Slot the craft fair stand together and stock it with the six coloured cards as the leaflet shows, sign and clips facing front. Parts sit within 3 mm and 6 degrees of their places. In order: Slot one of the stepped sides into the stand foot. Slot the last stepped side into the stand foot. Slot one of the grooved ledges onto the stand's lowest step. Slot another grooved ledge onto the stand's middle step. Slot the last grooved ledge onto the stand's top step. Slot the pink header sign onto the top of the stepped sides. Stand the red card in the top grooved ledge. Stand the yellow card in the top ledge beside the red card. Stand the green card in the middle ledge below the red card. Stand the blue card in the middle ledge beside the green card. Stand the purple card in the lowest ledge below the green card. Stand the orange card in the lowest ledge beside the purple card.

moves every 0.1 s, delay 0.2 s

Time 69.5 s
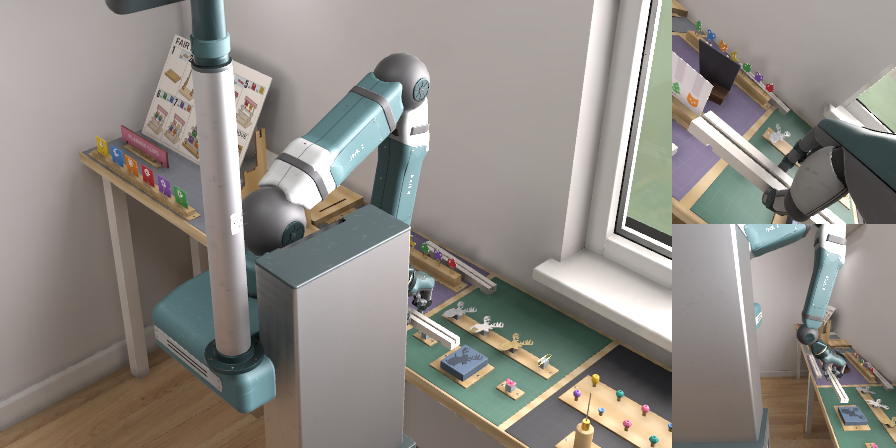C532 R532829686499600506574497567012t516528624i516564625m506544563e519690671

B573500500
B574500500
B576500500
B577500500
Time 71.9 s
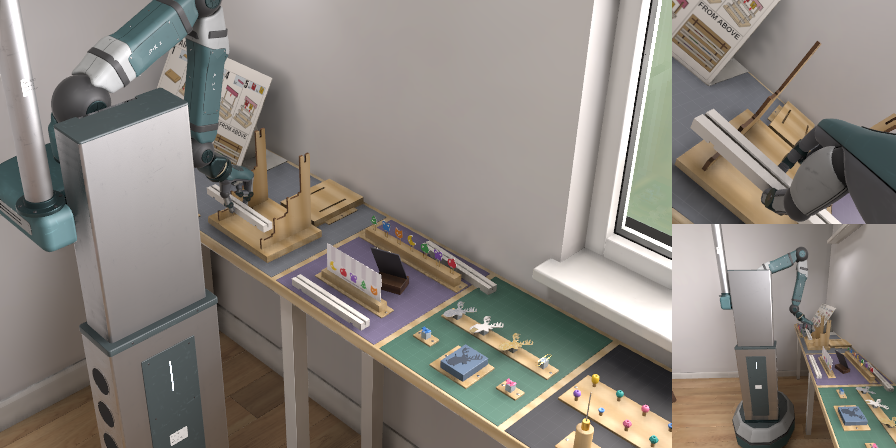C532 R437829790499600506574497567012t517528624i516564625m506545563e426690773

R501501500
R501503500
R502504500
R503504500
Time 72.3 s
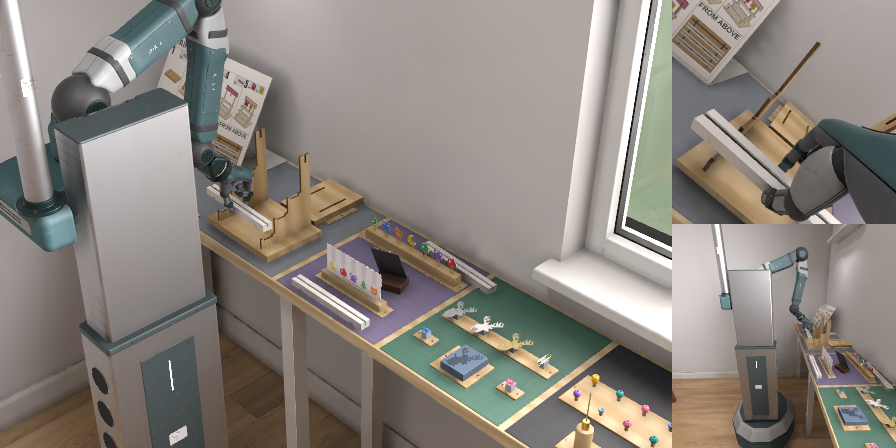C532 R437829790499600506574497567012t517528624i516564625m506545563e426690773

R503504500
R502504500499499499500
R503505500
R503505500
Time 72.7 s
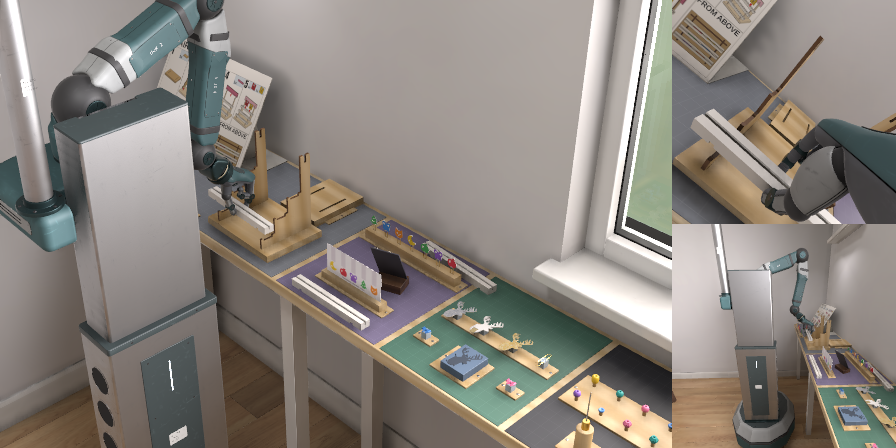C532 R438831790500600505574497567012t517528624i516564625m506545563e427692773

R503504500
R502504500
R502504500
R503505500
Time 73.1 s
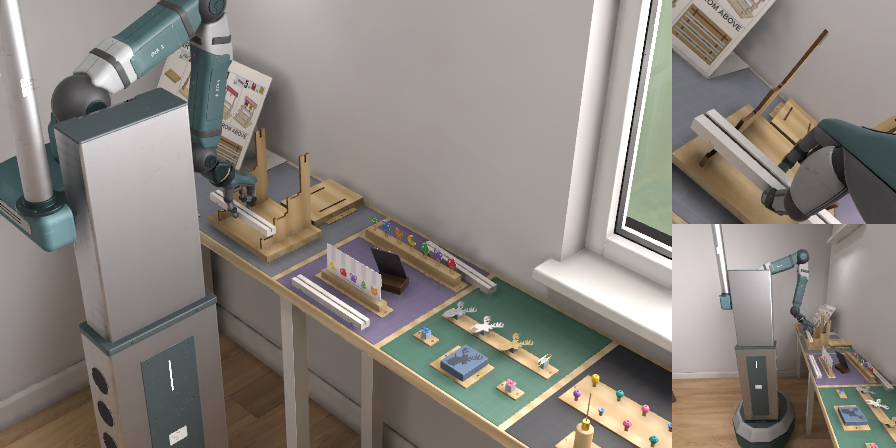C532 R439833790500600504574497568012t517528624i516564625m506545563e428694773

R503505500500500499500
R502504500t500509497
R502504500
R501505500499500500500
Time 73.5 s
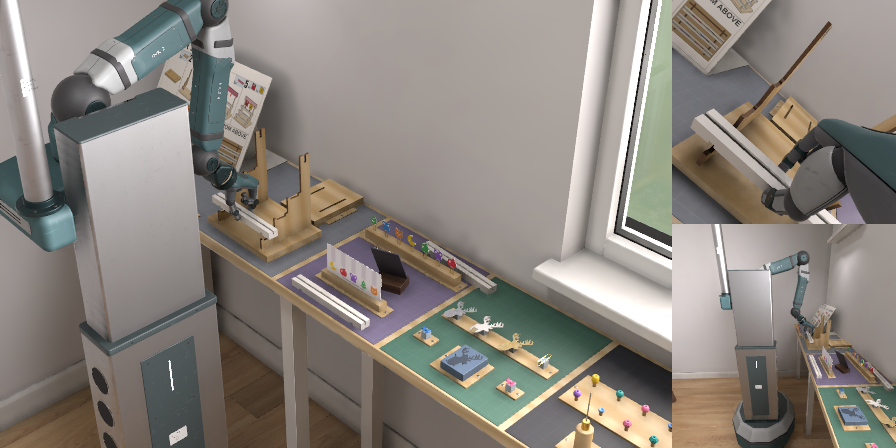C532 R441835790501600504574496568012t517528624i516564625m506545563e429696773

R500505500
R500505500
R500505500
R500505500
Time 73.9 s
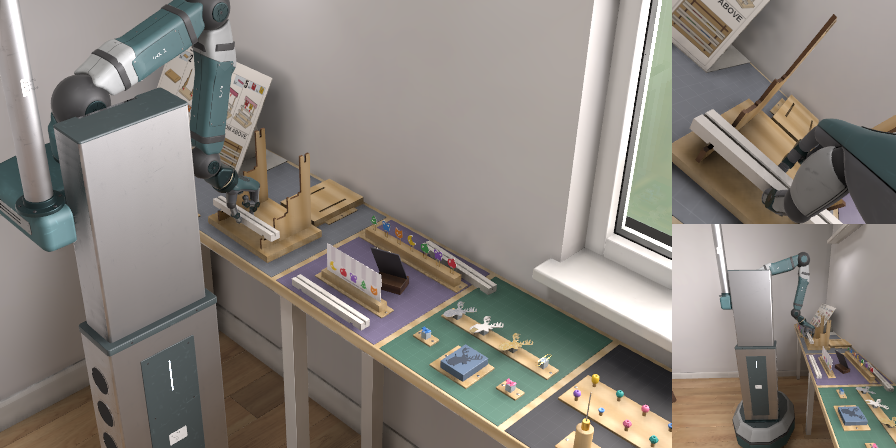C532 R441837790501600504574497568012t516528624i516564625m506545563e430698774

R499506499
R499506499
R499504500
hold
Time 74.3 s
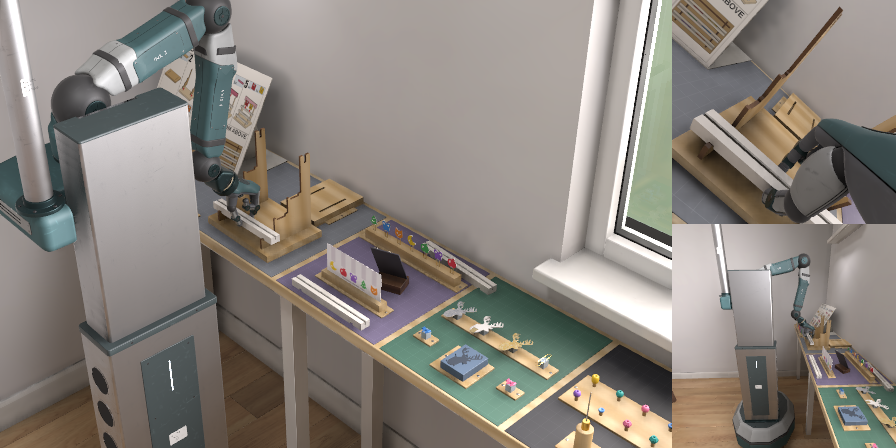C532 R441839790501600504574497568012t516528624i516564625m506545563e430700774

R500501500
hold
R500501500500500500500
hold
Rt500504499i501495499
Rt501500500i500499500
Rt500498500i500502500
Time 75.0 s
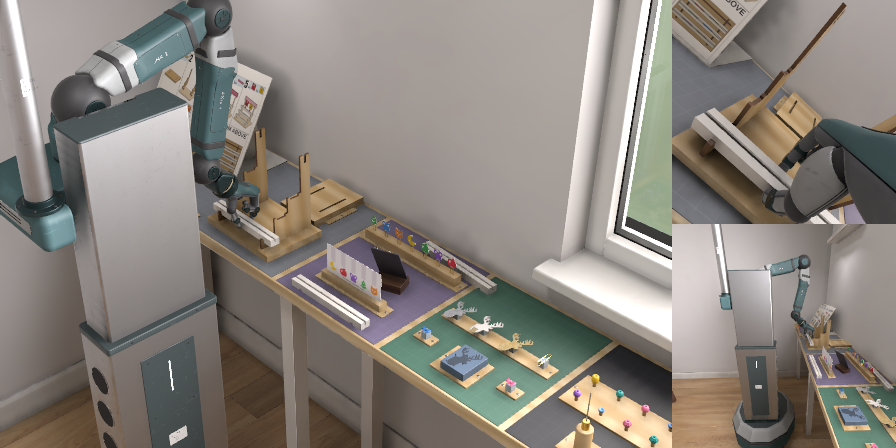C532 R441840790501600504574496568013t516527624i516565625m506545563e431701774

Rt500496500i500504500
Rt499494500i500508500m500499503
Rm500499506
Rt499497501
Rm500500506
R500496500m500500505
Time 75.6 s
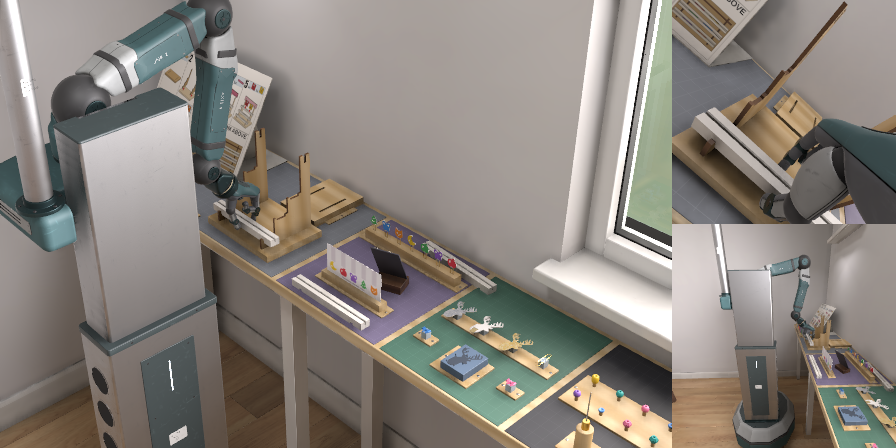C532 R441840790501600504574497568022t516521624i516572626m506544567e431701775

R500489500m500499505
R504484503
R512482510499501501500
R523483519499501502500
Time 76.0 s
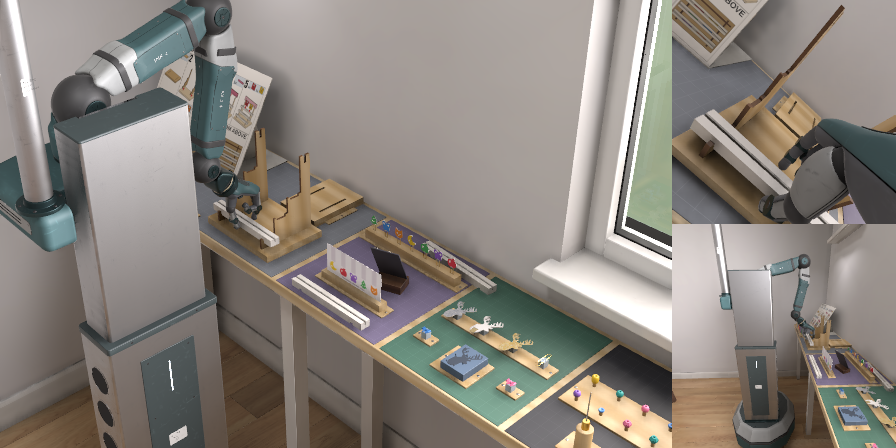C532 R441838790501600504574497568023t515521625i516573626m506544573e430699774

R534486528498502503500
R541489533498502504500
R543490535498502504500
R544489536498502503500
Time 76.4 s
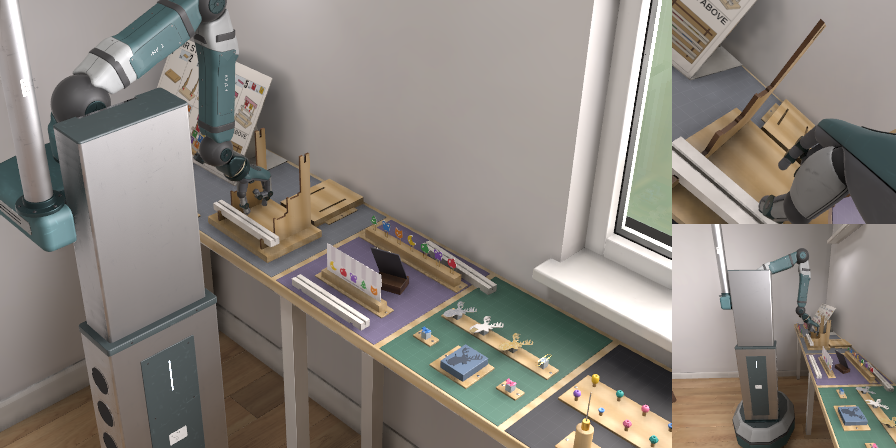C532 R449832797499600502575499567023t515521625i516573626m506543574e428691772

R545489536498502503500
R545490535498503504500
R544490535498503504500
R542491534498502503500
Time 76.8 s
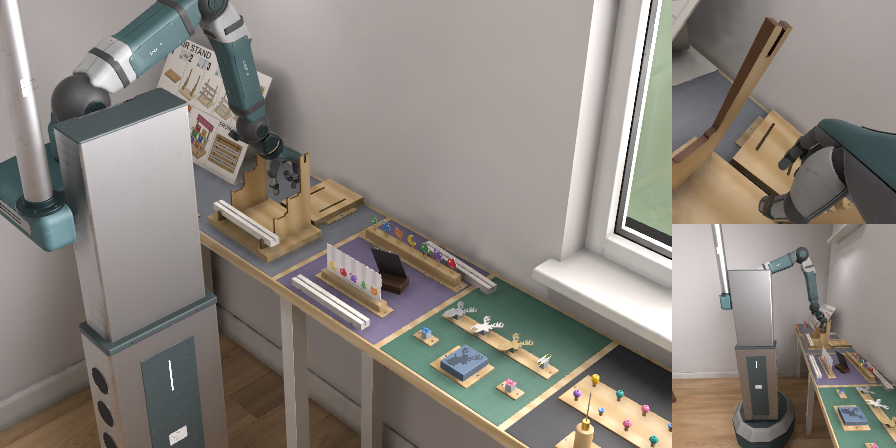C532 R467828812493600499576506564023t515521625i516573626m506543574e429691771

R539491532499502502500
R533493526499502502500
R526494521499501502500
R516496513
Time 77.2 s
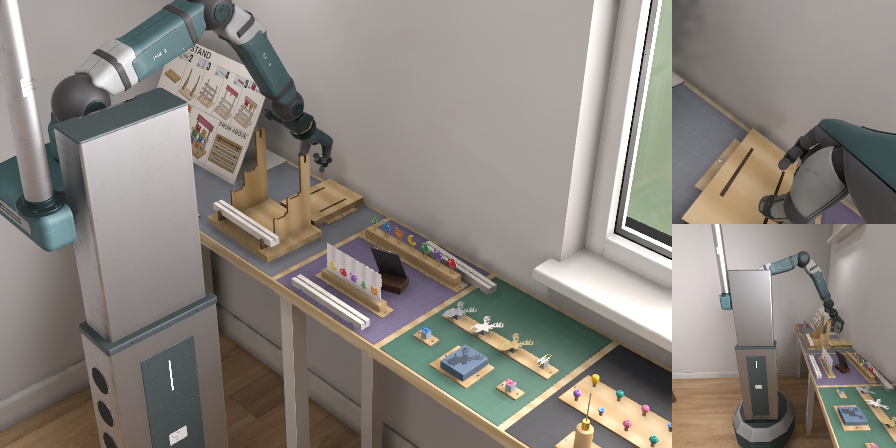C532 R485824828487599496578512561023t515521625i516573626m506543574e432700772

R507497506
R502499501
hold
hold
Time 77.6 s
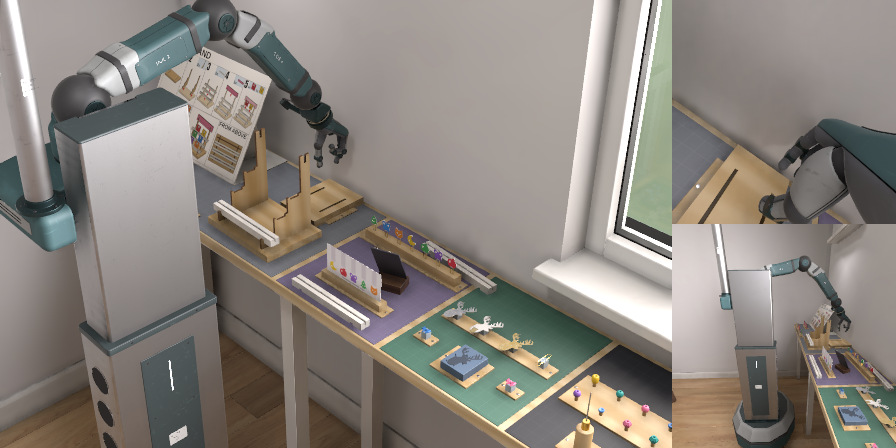C532 R491822833486599495578514560023t515521625i516573626m506543574e433703773

B499500500
B492500500
B482500500
B471500500
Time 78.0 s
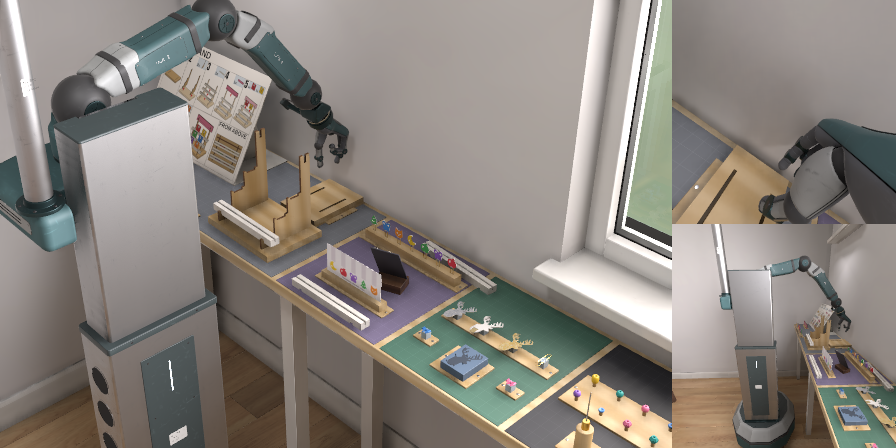C532 R491822833486599496578514561023t515521625i516573626m506543574e433703773

B463500500
B454500500
B447500500
B440500500
